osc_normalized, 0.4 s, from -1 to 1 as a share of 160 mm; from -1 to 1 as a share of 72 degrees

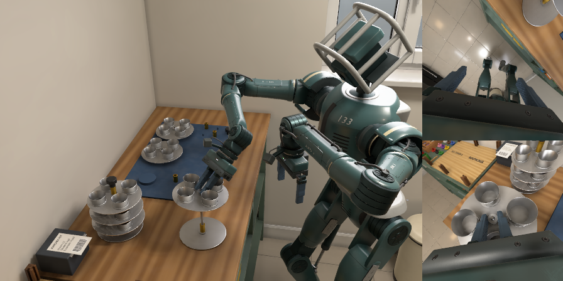R 564 -18 187, 71 18 -68, 26 -97 1, 22. L 330 126 234, 0 0 -100, 0 -100 0, 110. Base. Camera 839 1053 1021, -24 -83 -51, -95 30 -4

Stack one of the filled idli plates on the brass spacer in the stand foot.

[0.016, 0.001, -0.186, -0.015, 0.049, -0.001, 1.00, 0.000, 0.000, 0.000, 0.000, 0.000, 0.000, -1.00, 0.000, 0.000, 0.000]
